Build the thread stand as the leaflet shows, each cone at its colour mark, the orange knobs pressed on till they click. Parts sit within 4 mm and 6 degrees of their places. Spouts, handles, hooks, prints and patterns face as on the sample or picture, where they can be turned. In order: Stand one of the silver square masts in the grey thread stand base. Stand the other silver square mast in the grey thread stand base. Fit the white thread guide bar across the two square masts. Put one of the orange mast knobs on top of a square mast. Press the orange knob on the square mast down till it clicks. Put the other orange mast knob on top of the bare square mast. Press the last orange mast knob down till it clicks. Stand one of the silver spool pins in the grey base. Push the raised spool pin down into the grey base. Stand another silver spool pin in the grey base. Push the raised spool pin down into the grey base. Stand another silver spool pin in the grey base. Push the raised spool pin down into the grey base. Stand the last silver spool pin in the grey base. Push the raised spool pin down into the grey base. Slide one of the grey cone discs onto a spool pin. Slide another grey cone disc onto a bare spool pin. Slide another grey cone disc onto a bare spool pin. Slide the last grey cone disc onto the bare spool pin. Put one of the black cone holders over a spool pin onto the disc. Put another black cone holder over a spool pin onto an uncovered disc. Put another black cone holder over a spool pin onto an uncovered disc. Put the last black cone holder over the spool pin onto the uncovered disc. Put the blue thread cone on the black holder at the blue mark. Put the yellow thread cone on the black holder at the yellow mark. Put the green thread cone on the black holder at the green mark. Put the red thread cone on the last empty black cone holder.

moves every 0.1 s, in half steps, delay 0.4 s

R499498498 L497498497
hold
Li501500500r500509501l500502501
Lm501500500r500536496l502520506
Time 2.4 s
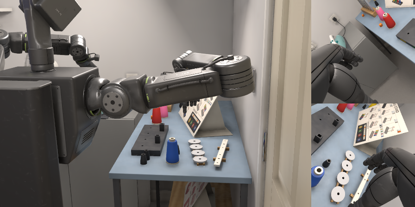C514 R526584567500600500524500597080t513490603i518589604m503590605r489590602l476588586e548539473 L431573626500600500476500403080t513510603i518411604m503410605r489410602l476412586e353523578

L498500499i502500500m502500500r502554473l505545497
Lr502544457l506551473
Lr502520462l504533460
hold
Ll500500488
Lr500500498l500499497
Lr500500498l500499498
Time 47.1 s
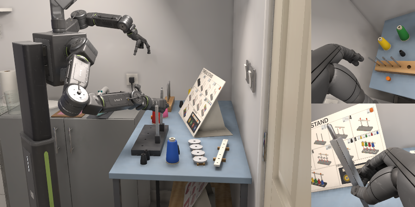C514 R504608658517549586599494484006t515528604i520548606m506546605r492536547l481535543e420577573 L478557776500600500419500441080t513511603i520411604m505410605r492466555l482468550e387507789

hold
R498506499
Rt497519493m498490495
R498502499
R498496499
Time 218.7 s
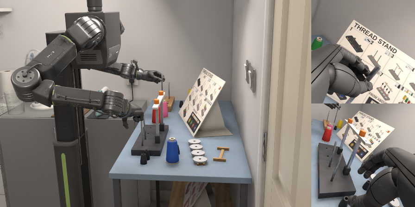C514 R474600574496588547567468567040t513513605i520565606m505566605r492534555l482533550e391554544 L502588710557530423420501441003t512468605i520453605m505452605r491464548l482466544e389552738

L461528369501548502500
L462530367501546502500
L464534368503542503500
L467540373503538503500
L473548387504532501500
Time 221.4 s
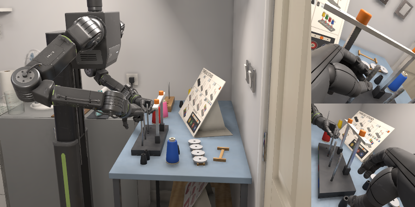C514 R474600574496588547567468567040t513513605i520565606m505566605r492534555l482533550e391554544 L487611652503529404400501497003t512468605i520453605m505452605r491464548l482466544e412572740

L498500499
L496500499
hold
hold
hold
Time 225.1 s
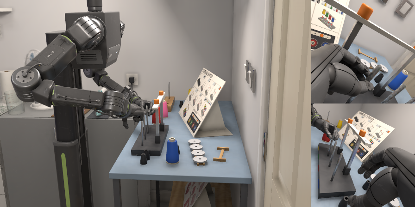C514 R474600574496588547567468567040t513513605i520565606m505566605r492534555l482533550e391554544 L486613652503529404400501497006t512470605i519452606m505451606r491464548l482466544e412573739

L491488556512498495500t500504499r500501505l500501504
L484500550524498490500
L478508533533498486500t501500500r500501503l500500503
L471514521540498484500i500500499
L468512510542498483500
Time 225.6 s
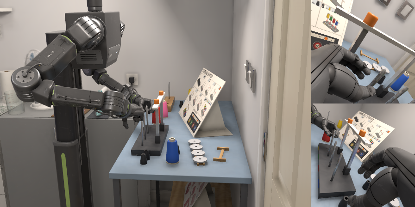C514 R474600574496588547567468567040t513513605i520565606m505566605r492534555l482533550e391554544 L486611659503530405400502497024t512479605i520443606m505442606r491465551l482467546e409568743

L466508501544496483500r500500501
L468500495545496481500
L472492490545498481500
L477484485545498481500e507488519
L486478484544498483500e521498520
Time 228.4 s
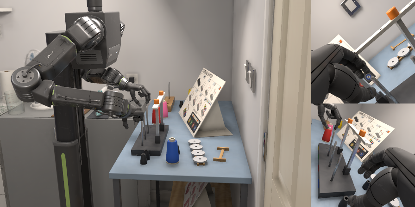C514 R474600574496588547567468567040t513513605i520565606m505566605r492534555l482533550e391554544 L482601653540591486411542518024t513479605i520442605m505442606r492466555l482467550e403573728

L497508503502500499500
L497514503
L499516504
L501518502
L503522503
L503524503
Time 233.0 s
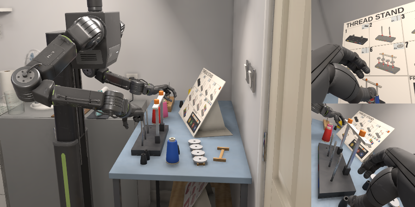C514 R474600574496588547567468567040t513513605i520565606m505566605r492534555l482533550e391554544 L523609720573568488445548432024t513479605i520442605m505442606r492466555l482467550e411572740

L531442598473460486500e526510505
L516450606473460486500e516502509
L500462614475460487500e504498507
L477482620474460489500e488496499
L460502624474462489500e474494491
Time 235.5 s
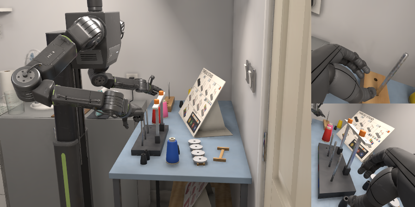C514 R474600575496588547567468567040t513513605i520565606m505566605r492534555l482533550e391554544 L506624804584548526529500404024t513479605i520442605m505442606r492466555l482467550e418581729

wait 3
L503502503500504500500
L509504507500508500500
L519510514500516500500
L530516519500522500500e525496530
L538520521499524502500e535498530
L543520518500520500500t500496500i500502501m500503500e540500528
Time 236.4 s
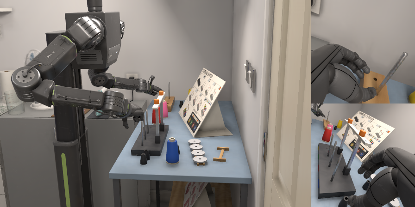C514 R474600575496588547567468567040t513513605i520565606m505566605r492534555l482533550e391554544 L506624804585547524527500404024t513479605i520442605m505442606r492466555l482467550e418581730

L540516513500514500500t500494500i500504501m500506500e538502521
L531514509i500505500e532502513
L519508505t500495500i500507500m500506500e521502508
Lt500495500i500507500m500506500e510500503
Lt500495500i500506500m500506500
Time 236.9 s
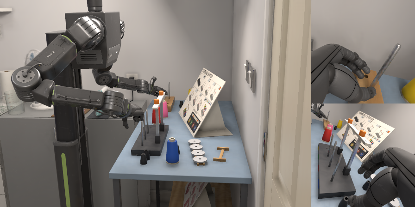C514 R474600575496588547567468567040t513513605i520565606m505566605r492534555l482533550e391554544 L514628807587547512514500401019t513476605i520444606m505445606r492466555l482467550e425581735

Lt500495500i500507500m500506500
Lt500498499i500506499m500502499
Lt500495498i499503498m500503498r500500499
Lt500491497i498503498r500500497l500500498
Lt501490497i499501499l501500498
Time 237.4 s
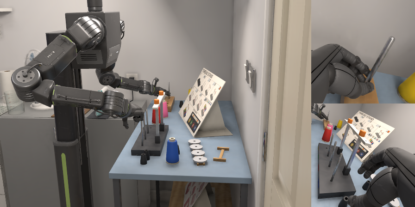C514 R474600575496588547567468567040t513513605i520565606m505566605r492534555l482533550e391554544 L516629808587548511512500401005t513470605i521453606m505453606r492466555l482467550e428581736

Li499503499m500504498
Li499504499r500500498l501499498
L500492500m500505498r500500498l500500498
L500480500
L500462500r500500498l500500498
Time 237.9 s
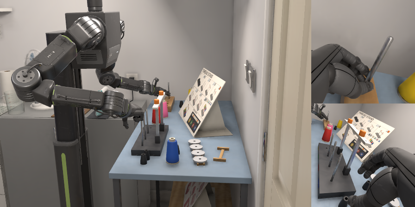C514 R474600575496588547567468567040t513513605i520565606m505566605r492534555l482533550e391554544 L516629808587548511512500401003t513469604i520454606m505453606r492466553l482467548e428581736

L500440500498502499500
L498422493498504499500
L493412481500508500500r500499498l500499499
L483420456502514501500
L473438424502524501500
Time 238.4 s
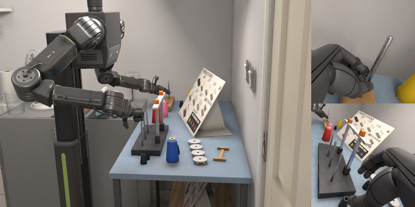C514 R474600575496588547567468567040t513513605i520565606m505566605r492534555l482533550e391554544 L516624808587548511512500401003t513469604i520454606m505453605r492466550l482467545e424578740

L472462399502534501500
L476486385504542501500
L492506388506546500500
L514520398506550500500
L531528409506552500500
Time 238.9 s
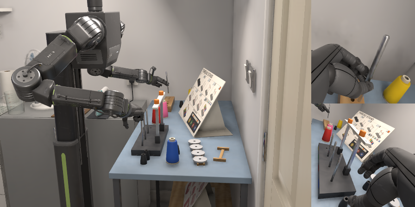C514 R474600575496588547567468567040t513513605i520565606m505566605r492534555l482533550e391554544 L512609795587548499498501400003t513469604i520454606m505453605r492465548l482466544e410568744

L541528418506552502500
L542524424506552502500
L535516425506552502500
L525510426504552501500
L516506426506552502500
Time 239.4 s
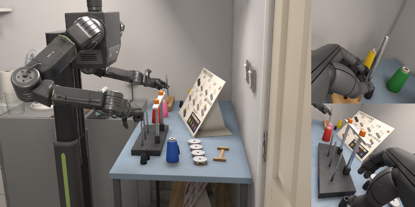C514 R474600575496588547567468567040t513513605i520565606m505566605r492534555l482533550e391554544 L515612776583549474468505405003t513469604i520454606m505453605r492465548l482466544e406566742

L508504425506552502500
L503502428506552502500e516480531
L499498429506552502500e517480530
L496498431506552502500e521478531
L494496432506552502500
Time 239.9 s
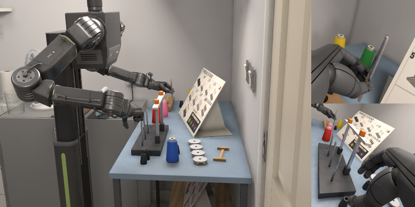C514 R474600575496588547567468567040t513513605i520565606m505566605r492534555l482533550e391554544 L520615760569552449437507423003t513469604i520454606m505453605r492465548l482466544e410563750

L491496433506550502500
L491496433506550502500
L490494433506552502500
L489494435506552502500
L487494434506552502500
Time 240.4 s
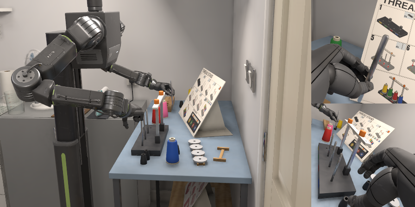C514 R474600575496588547567468567040t513513605i520565606m505566605r492534555l482533550e391554544 L518614745546555430414509450003t513469604i520454606m505453605r492465548l482466544e414558756

L487494434506550502500
L485494434506550502500
L485492434506550502500e549484526
L485492434506552502500
L483492433506552502500
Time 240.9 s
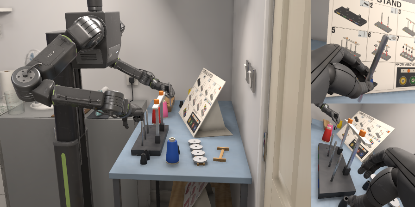C514 R474600575496588547567468567040t513513605i520565606m505566605r492534555l482533550e391554544 L515613729516559421401510488003t513469604i520454606m505453605r492465548l482466544e422553763

L484492431506552502500
L482494431506550502500
L482494429504550501500
L480494428506550502500
L478494428506550502500
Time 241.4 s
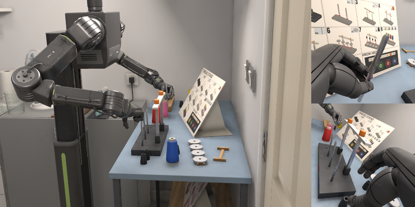C514 R474600575496588546567468567040t513513605i520565606m505566605r492534555l482533550e391554544 L511612717489562422403509521003t513469604i520454606m505453605r492465548l482466544e433549768

L477496427506550502500
L475496425506550502500e557522489
L474496420506550502500e553534479
L473498418506550500500
L470502413506550500500
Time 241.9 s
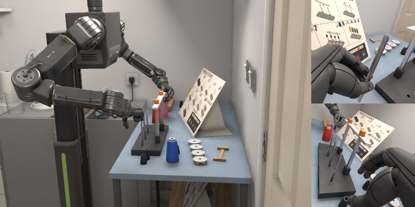C514 R474600575496588546567468567040t513513605i520565606m505566605r492534555l482533550e391554544 L506612702462564433416506554003t513469604i520454606m505453605r492465548l482466544e447548770

L467506410506550500500
L464512411506548502500
L463520417506544502500
L467522433504536501500
L474520451502528499500
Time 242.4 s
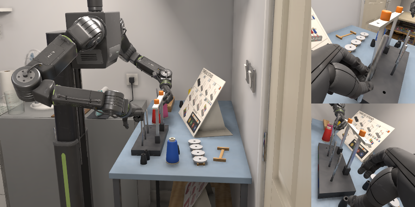C514 R474600575496588546567468567040t513513605i520565606m505566605r492534555l482533550e391554544 L499612684440566456443503582003t513469604i520454606m505453605r492465548l482466544e457556765

L481514470502518499500
hold
hold
hold
hold
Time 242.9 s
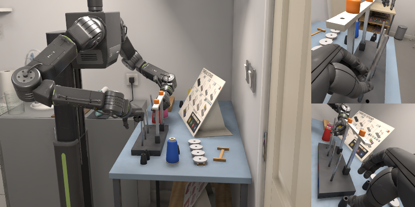C514 R474600574496588547567468567040t513513605i520565606m505566605r492534555l482533550e391554544 L493616673432567471462500592003t513469604i520454606m505453605r492465548l482466544e464566756

hold
hold
hold
L498498501
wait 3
L496506499497500503500
L492512498494500507500
L489522495492500512500
L488530492489500516500
L488530492491500516500
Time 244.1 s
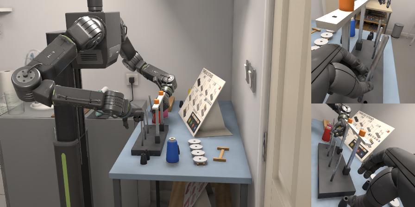C514 R474600574496588547567468567040t513513605i520565606m505566605r492534555l482533550e391554544 L492617673431567472463500593003t513469604i520454606m505453605r492465548l482466544e465566755

L491526495492500512500
L494516498
hold
hold
hold
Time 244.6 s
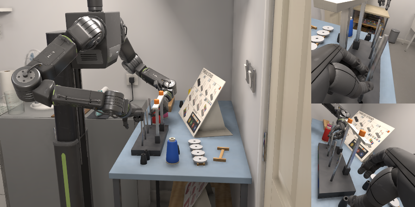C514 R474600574496588547567468567040t513513605i520565606m505566605r492534555l482533550e391554544 L490621671425559469463502593003t513469604i520454606m505453605r492465548l482466544e464571751

L498500501
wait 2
L500502500
L500504500
L500508500
L500510500
L499510502
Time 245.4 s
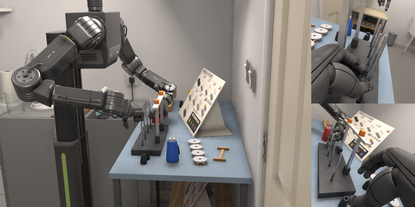C514 R474600574496588547567468567040t513513605i520565606m505566605r492534555l482533550e391554544 L490623671424557468463502593003t513469604i520454606m505453605r492465548l482466544e464571750

L499508502
L498506501
hold
hold
Lt498492497r500499500
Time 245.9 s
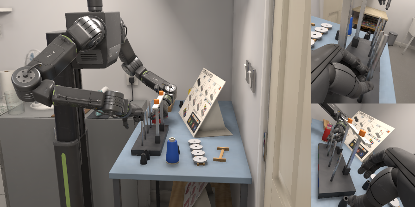C514 R474600574496588547567468567040t513513605i520565606m505566605r492534555l482533550e391554544 L490625671424557468463502593003t514469604i520454606m506453605r492465548l482466544e464572750

hold
hold
L498498501
L498496501
hold
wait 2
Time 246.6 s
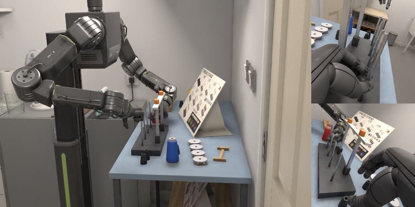C514 R474600574496588547567468567040t513513605i520565606m505566605r492534555l482533550e391554544 L490625671424557468463502593002t513469604i520454606m506453605r492464548l482466544e464572749

L500500500
L500502500t500494499i500503499m499503499
Lt500498500i500501500m500501500
Lt500501500i500499500m500499500
Li499499500m500499500
L499498502t499502500i499498500m500498500
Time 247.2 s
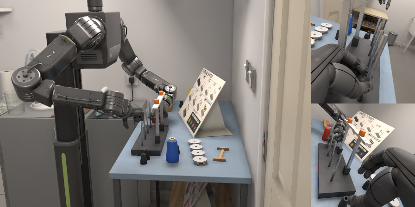C514 R474600574496588547567468567040t513513605i520565606m505566605r492534555l482533550e391554544 L490625671424557468463502593003t513469605i520454606m505453606r492464548l482466544e464572750

L509494505t500502500i500497500m500497500
L520488510t500506500i500493500m500494500r500500501l500500501
L538480519t500508500i500490500m500491500r500502503l500500502
L552470529499500498500t500506500r500501502l500500503e532478511
L558454545499500489500
L552442560498500479500i501499500r500500502l501502503
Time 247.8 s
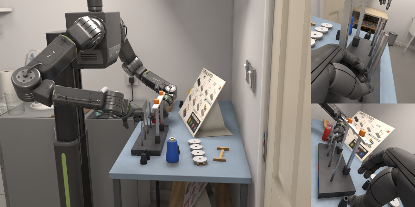C514 R474600574496588547567468567040t513513605i520565606m505566605r492534555l482533550e391554544 L492624671424557468463502593011t513473605i519450606m505449606r492464549l482466544e465572750

L534432563497498466500
L512430561495498457500i500500499l500501502
L491432549494498453500r500500502
L475436537492500452500l500500501
L464440519492500452500r500500502
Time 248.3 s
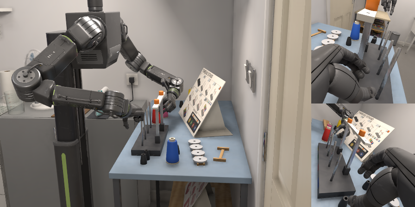C514 R474600574496588547567468567040t513513605i520565606m505566605r492534555l482533550e391554544 L502615680430564467463507593024t513479605i520442606m505442606r492466552l482467548e468565756

L457446505492500452500
L453452489493500450500
L453460477493498450500r500501501
L454470462494498453500
L459480453494498453500
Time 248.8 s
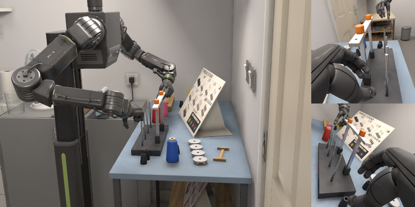C514 R474600575496588547567468567040t513513605i520565606m505566605r492534555l482533550e391554544 L499603687456582464467523592024t513479605i519442605m505442606r492466555l482467550e460548769

L467498447494500455500
L475514449493500457500
L483520458493500465500
L490520470495500474500
hold
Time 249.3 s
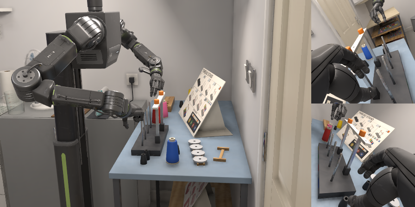C514 R474600575496588547567468567040t513513605i520565606m505566605r492534555l482533550e391554544 L492598680487591460476536590024t513479605i519442605m505442606r492467556l482467550e456537774

L498508493
hold
hold
hold
hold
